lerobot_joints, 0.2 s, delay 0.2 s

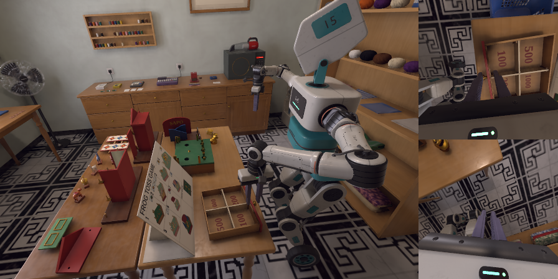R joints 123 87 -105 135 -76 101 -109, 290 -339 193, 0 0 -100, -37 -93 0, 15. L joints 114 74 -123 115 -88 79 -38, 389 371 84, 0 0 -100, 97 24 0, 32. Torso joints 327. Base. Camera 509 957 759, 8 -84 -53, -100 -6 -5
{"right_j1.pos": 123.4, "right_j2.pos": 86.9, "right_j3.pos": -105.0, "right_j4.pos": 134.9, "right_j5.pos": -75.7, "right_j6.pos": 101.3, "right_j7.pos": -108.8, "right_grip.pos": 11, "left_j1.pos": 114.1, "left_j2.pos": 74.4, "left_j3.pos": -123.2, "left_j4.pos": 114.5, "left_j5.pos": -88.4, "left_j6.pos": 78.6, "left_j7.pos": -38.1, "left_grip.pos": 25, "t1.pos": 326.6, "forward.pos": 0.0, "left.pos": 0.0, "turn_left.pos": 0.0}

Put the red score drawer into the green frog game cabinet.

{"right_j1.pos": 123.4, "right_j2.pos": 86.6, "right_j3.pos": -105.0, "right_j4.pos": 134.9, "right_j5.pos": -75.7, "right_j6.pos": 101.3, "right_j7.pos": -108.7, "right_grip.pos": 11, "left_j1.pos": 111.2, "left_j2.pos": 74.0, "left_j3.pos": -124.0, "left_j4.pos": 113.8, "left_j5.pos": -90.3, "left_j6.pos": 75.5, "left_j7.pos": -38.0, "left_grip.pos": 25, "t1.pos": 326.6, "forward.pos": 0.0, "left.pos": 0.0, "turn_left.pos": 0.0}
